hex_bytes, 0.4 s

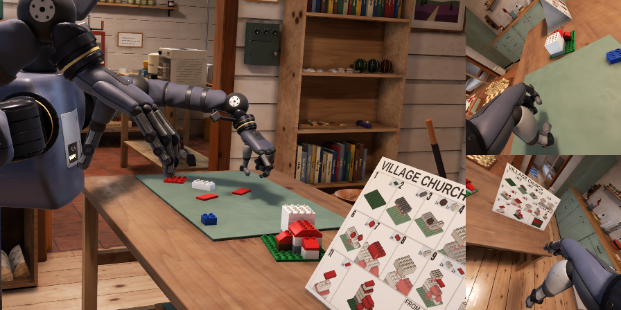R -134 187 851, 0 100 0, 100 0 -2, 96, tips 15 -12 123, 21 106 124, 4 106 125, -13 107 122, -28 104 102. L 86 409 1768, 0 100 0, -71 0 70, 25, tips 16 -18 110, 17 -72 106, 6 -43 73, -10 -40 66, -21 -39 59. Base. Camera 1295, 1 19 98, 100 -5 0

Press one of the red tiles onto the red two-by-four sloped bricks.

80080080080080080000080080080080080080080080080080080080080080080058AC1090A7FD80B568B8F7FD7EC7FB800800800800800800800800800800800800800800800
